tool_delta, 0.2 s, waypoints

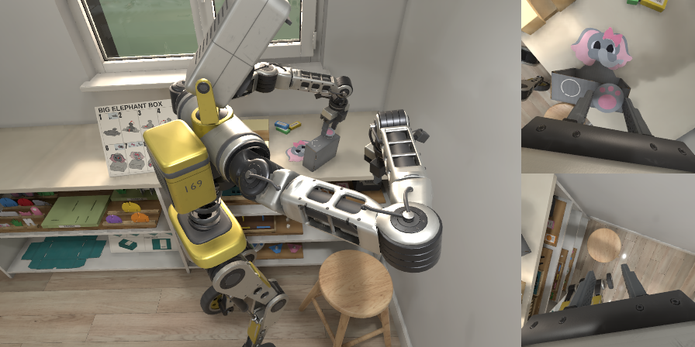R 294 605 605, 18 98 11, 53 0 -85, 46. L 238 770 1104, -14 98 15, 75 1 66, 53. Base. Camera 923, -4 67 74, 100 5 0

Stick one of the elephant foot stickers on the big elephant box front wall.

R500500500 L501501501500500500496 B500500500
